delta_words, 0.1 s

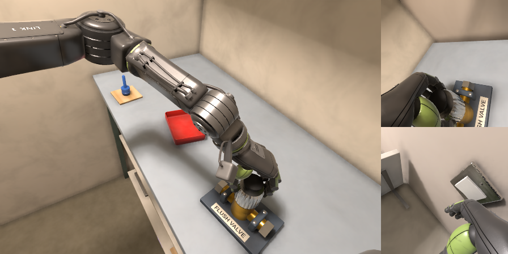R 284 147 104, 61 7 79, 78 -25 -58, 96, tips 15 -12 123, 21 106 124, 4 106 125, -13 107 122, -28 104 102. L 157 429 270, 0 100 -1, -100 0 5, 50, tips 13 -15 124, 21 -81 125, 4 -80 125, -13 -73 121, -28 -75 109. Camera 1359, 4 67 74, 100 -6 0

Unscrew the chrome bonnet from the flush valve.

R left 1 tipaway 0 L left 1 up 1 near 3 ccw 23 tipleft 1 close 15t506468492i499522496m501512497r500500500l500500500
